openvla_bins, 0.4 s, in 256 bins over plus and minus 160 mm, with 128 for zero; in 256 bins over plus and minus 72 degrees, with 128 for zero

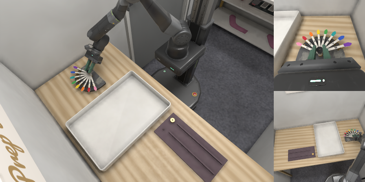R -324 -139 1194, -45 86 24, -79 -51 35, 21. Base. Camera 1864, -7 -49 -87

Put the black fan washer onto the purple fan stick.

128 131 133 128 128 128 0 128 128 128
